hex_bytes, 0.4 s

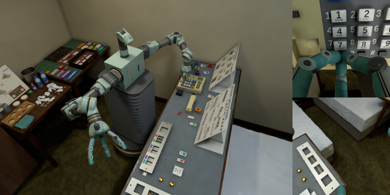R -207 745 393, 38 49 -78, -88 44 -16, 142, tips 0 -82 147, 71 41 147, -71 41 147. L 294 1125 1333, 0 100 0, 6 0 -100, 1, tips 0 8 146, 8 -5 146, -7 -4 146. Base. Camera 1182, -4 71 70, 100 6 0

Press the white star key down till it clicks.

8008048078008008000008008008008008008008008008007FF804708800800800FFF8007C47E37B48277CE84A8257CC800800800
